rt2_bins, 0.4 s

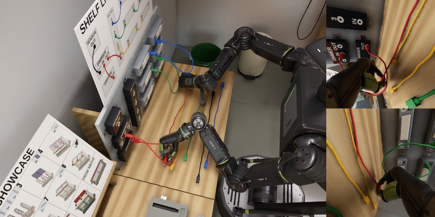R 552 -242 35, 11 -70 -71, 99 16 0, 0, tips 15 37 124, 17 58 126, 6 44 64, -10 41 57, -22 42 51. L 539 208 40, 2 70 -71, -100 2 -1, 0, tips 15 -36 124, 16 -58 126, 7 -44 63, -10 -41 56, -22 -41 51. Base. Camera 365 675 1066, 20 -56 -80, -96 -28 -5

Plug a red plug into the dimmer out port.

0 62 139 136 128 123 137 254 129 135 124 130 121 124 128 129 127 127 129 127 128 128 128 68 131 138 128 126 111 254 128 121 124 129 135 124 128 127 127 128 127 128 128 128 128 128 128 128
